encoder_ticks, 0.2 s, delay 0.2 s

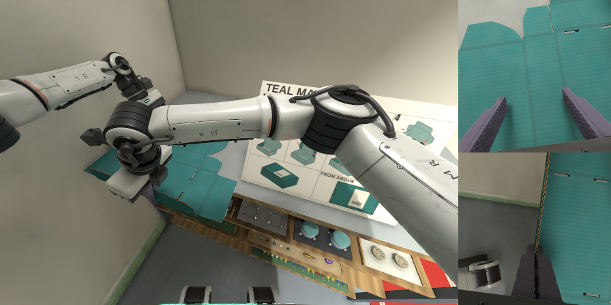R joints 92 -12 -91 85 -96 73 28, 363 217 841, 11 29 -95, 94 -34 0, 3. L joints 94 31 -98 48 -59 89 -94, 583 217 848, -14 -39 -91, -94 33 0, 90. Torso joints 254. Base. Head 0 46. Camera 151 0 1225, 70 0 -72, 0 -100 0
3100,1914,1015,3011,958,2877,2361,3,3116,2401,929,2595,1377,3060,982,90,254,0,0,2048,2049,2570

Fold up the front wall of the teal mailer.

3103,1962,1010,3101,951,2876,2404,0,3084,2372,926,2567,1373,3032,972,90,255,0,0,2048,2048,2569
